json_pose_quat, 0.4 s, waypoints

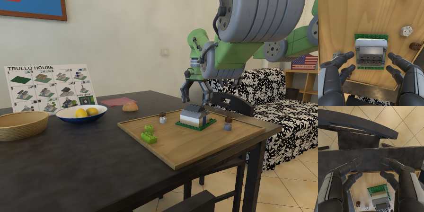R 477 -338 152, 0 0 -100, -100 2 0, 45, tips 18 -31 147, 18 30 147, -18 30 147, -18 -30 146. L 425 -30 115, -1 1 -100, 97 26 0, 79, tips 18 47 147, 18 -48 147, -18 -48 147, -18 48 146. Base. Camera -137 541 303, 80 -54 -26, -56 -83 -1
{"right": {"position": [0.477, -0.338, 0.152], "rotation": [0.002, 0.700, -0.714, 0.000], "gripper": 0.045, "thumb": [0.018, -0.031, 0.147], "index": [0.018, 0.030, 0.147], "middle": [-0.018, 0.030, 0.147], "ring": [-0.018, -0.030, 0.146]}, "left": {"position": [0.425, -0.030, 0.115], "rotation": [0.006, -0.608, -0.794, -0.004], "gripper": 0.079, "thumb": [0.018, 0.047, 0.147], "index": [0.018, -0.048, 0.147], "middle": [-0.018, -0.048, 0.147], "ring": [-0.018, 0.048, 0.146]}, "base": [0.000, 0.000, 0.000]}

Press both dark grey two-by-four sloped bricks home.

{"right": {"thumb": [0.018, -0.030, 0.147]}, "left": {"position": [0.425, -0.032, 0.114], "rotation": [0.000, -0.608, -0.794, 0.001], "middle": [-0.018, -0.047, 0.147], "ring": [-0.018, 0.048, 0.147]}}
